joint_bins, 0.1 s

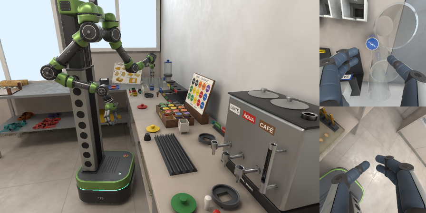R joints -4 -56 130 -3 -49 115, 174 -303 823, 14 -61 -78, -50 -72 48, 12, tips 0 -15 146, 12 14 147, -12 14 147. L joints 55 31 81 -30 -84 -134, 381 746 961, 0 0 -100, -26 97 0, 62, tips 0 40 146, 12 -39 147, -12 -39 146. Torso joints 659. Base. Camera 532 -1450 1358, -2 94 -34, 100 2 0

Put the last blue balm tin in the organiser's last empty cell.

128 128 128 128 128 128 24 128 128 128 128 128 128 128 128 128 128 127 125 128 131 130 124 128 128 128 128 128 128 128 128 128 128 128 128 128
